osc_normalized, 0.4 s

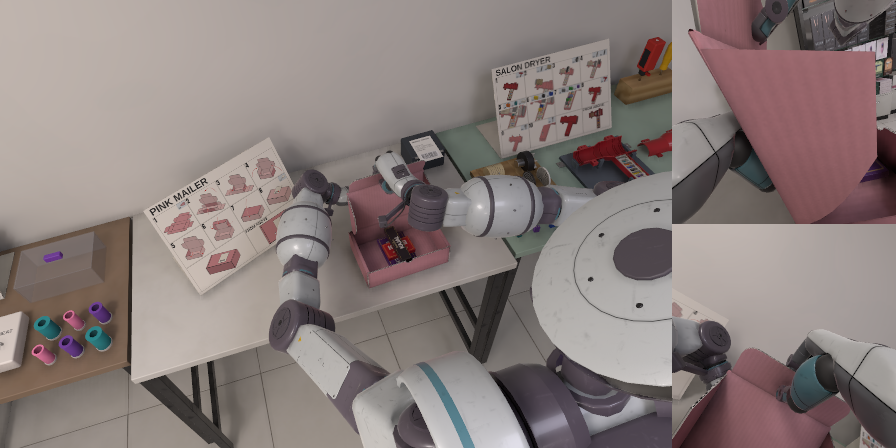R 751 35 1121, 61 2 -80, 80 1 61, 0, tips 22 49 152, 30 66 155, 6 66 155. L 774 42 918, -27 -31 -91, -19 94 -27, 7, tips 22 -45 153, 30 -72 155, 6 -72 154. Base. Camera -107 327 2029, 63 -11 -77, -29 -95 -11

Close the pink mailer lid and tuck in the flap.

[-0.022, 0.001, -0.036, 0.003, -0.461, -0.006, 1.00, 0.000, 0.000, 0.000, 0.000, 0.000, 0.000, 0.000, 0.000, 0.000, 0.000, 0.000, 0.000, 0.000, 0.000, 0.000, 0.89, 0.000, 0.000, 0.000, 0.000, 0.000, 0.000, 0.000, 0.000, 0.000, 0.000, 0.000, 0.000]
